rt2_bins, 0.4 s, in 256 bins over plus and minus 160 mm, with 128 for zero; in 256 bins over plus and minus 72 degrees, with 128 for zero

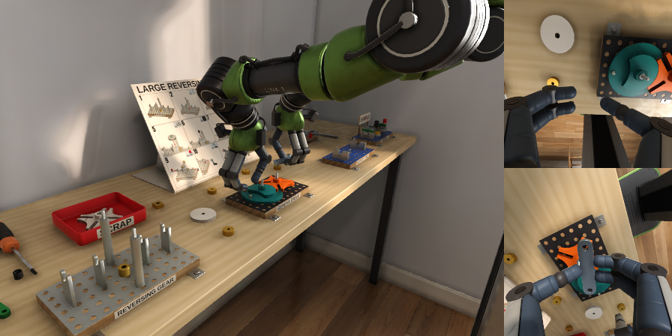R 403 -45 890, -4 0 -100, -94 33 4, 13, tips 0 -16 129, 12 15 130, -12 15 130. L 399 119 880, -1 -1 -100, -4 -100 1, 31, tips 0 25 130, 12 -23 130, -12 -24 131. Base. Camera -21 654 1177, 57 -74 -35, -79 -62 2

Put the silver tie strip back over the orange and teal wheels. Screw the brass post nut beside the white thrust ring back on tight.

0 137 147 114 128 128 147 255 128 128 128 128 128 128 128 128 128 122 168 102 129 127 164 192 128 128 128 128 128 128 128 128 128 128 128 128
